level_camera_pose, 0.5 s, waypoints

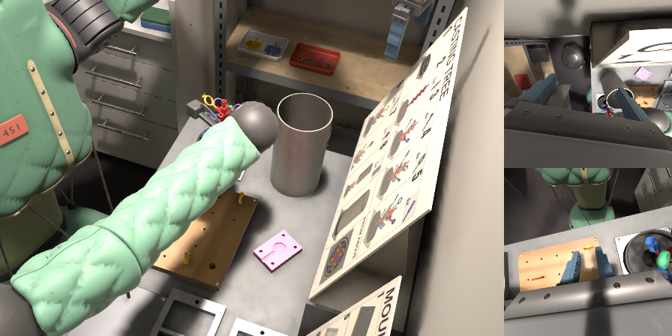R -84 835 698, -55 81 20, 33 0 94, 28. L 295 578 807, 0 100 0, -58 0 -81, 110. Camera 899, 3 76 65, 100 -5 0
R479709425445581520533500594028 L574645452500600500442500419110

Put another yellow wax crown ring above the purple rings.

R475714426
